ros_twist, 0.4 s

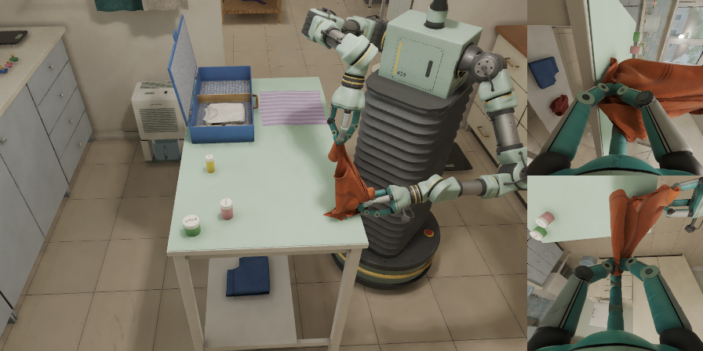R 621 23 1136, 34 8 -94, -9 99 6, 1, tips 0 -5 147, 8 7 148, -7 6 149. L 562 109 871, 68 -68 -26, 53 21 82, 0, tips 0 4 148, 4 -4 148, -11 5 150. Base. Camera 1491 516 1855, -56 -50 -66, -67 75 -1

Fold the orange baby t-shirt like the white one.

right_twist: {linear: {x: -0.004, y: 0.003, z: -0.002}, angular: {x: 0.00, y: 0.00, z: 0.00}}
right_gripper: {position: 0.049}
right_thumb: {thumb_x: 0.000, thumb_y: 0.000, thumb_z: 0.000}
right_index: {index_x: 0.000, index_y: 0.000, index_z: 0.000}
right_middle: {middle_x: 0.000, middle_y: 0.000, middle_z: 0.000}
left_twist: {linear: {x: -0.003, y: 0.005, z: -0.003}, angular: {x: 0.00, y: 0.00, z: 0.00}}
left_gripper: {position: 0.056}
left_thumb: {thumb_x: 0.000, thumb_y: 0.000, thumb_z: 0.000}
left_index: {index_x: 0.000, index_y: 0.000, index_z: 0.000}
left_middle: {middle_x: 0.000, middle_y: 0.000, middle_z: 0.000}
cmd_vel: {linear: {x: 0.000, y: 0.000}, angular: {z: 0.000}}
